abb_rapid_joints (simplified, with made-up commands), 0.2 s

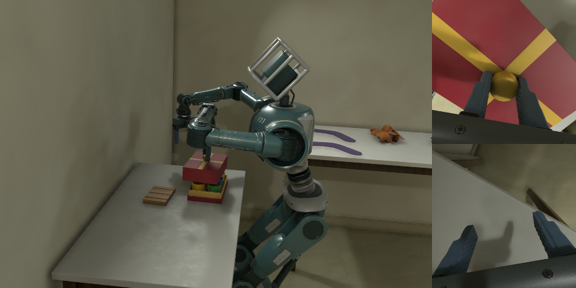R joints 112 65 -116 96 -82 84 -99, 459 -383 141, -1 0 -100, -79 -61 1, 71. L joints 95 5 -86 103 95 -94 116, 335 -64 170, 0 1 -100, 30 -95 -1, 31. Torso joints 318. Base. Camera 298 1765 829, 0 -95 -31, -100 -1 5
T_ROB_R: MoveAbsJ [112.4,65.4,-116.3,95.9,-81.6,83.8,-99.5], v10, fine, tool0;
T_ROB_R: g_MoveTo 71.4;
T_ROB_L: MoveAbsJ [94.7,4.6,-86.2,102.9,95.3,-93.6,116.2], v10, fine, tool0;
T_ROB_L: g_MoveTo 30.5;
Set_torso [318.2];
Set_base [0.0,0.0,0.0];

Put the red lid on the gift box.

T_ROB_R: MoveAbsJ [112.3,65.4,-116.7,95.9,-81.6,83.3,-99.5], v10, fine, tool0;
T_ROB_L: MoveAbsJ [93.5,2.1,-86.8,103.4,94.1,-92.9,122.4], v150, fine, tool0;
T_ROB_L: g_MoveTo 21.4;
Set_torso [322.2];
Set_base [-0.2,0.0,0.0];
